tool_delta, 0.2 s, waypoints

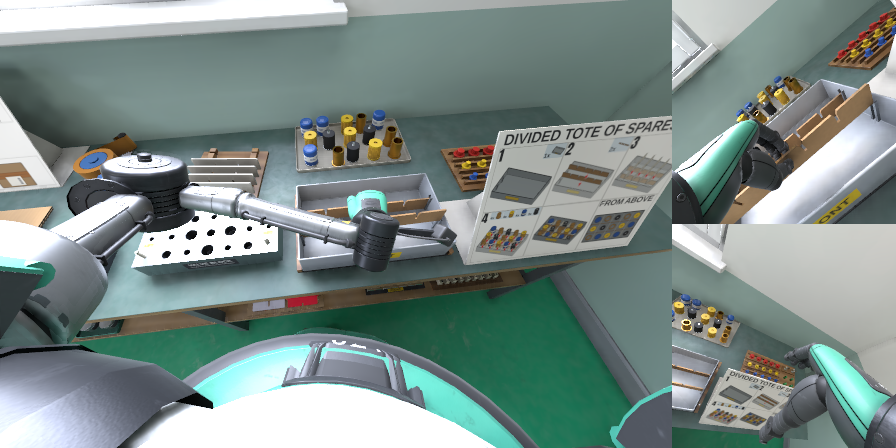R 362 -6 260, 0 100 0, 14 0 99, 96, tips 15 -12 123, 21 106 124, 4 106 125, -13 107 122, -28 104 102. L 78 438 275, 5 98 18, -4 18 -98, 0, tips 18 -44 122, 22 -58 125, 4 -56 123, -10 -40 66, -21 -39 60. Base. Head 8 53. Camera 521, -1 85 53, 100 1 0

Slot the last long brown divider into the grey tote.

R501500500 L499501504500497501500t501485493i499508497m500506497r500500500l501500499 B500500500
